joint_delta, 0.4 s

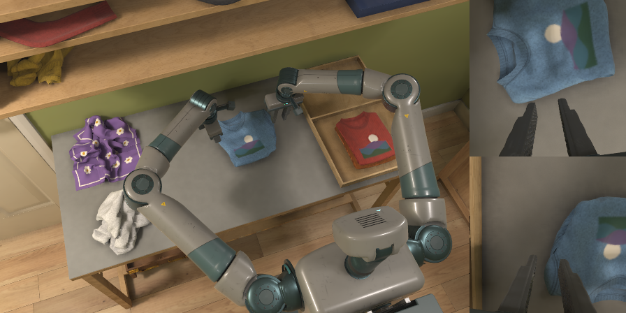R joints 113 15 -114 82 -72 73 61, 700 -54 896, 13 0 -99, 0 100 0, 32. L joints 106 37 -102 89 102 -76 -35, 699 197 895, 13 -15 -98, -99 -9 -12, 32. Torso joints 553. Base. Camera -106 368 2191, 47 -14 -87, -30 -95 -1

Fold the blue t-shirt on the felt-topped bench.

R493497505486499501453500 L499493498493494500500500 B500500500
